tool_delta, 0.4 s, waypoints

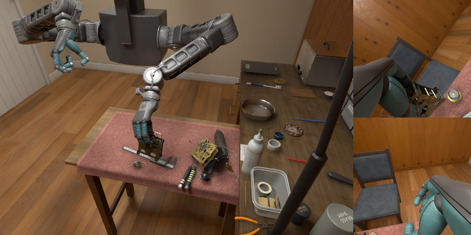R -335 331 701, 50 82 -26, -61 12 -78, 23, tips 17 19 107, 17 71 108, 6 44 74, -10 40 66. L -107 546 584, 19 92 -35, 45 23 86, 22, tips 15 -26 124, 21 -62 125, 4 -64 125, -12 -63 122. Camera 1388, 0 61 80, 100 0 0

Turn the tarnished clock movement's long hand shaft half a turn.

R478473514508509490485t501511499i501493500m500500500r500500500 L520528475521513523485t500478493i500512496m501506497r500503499
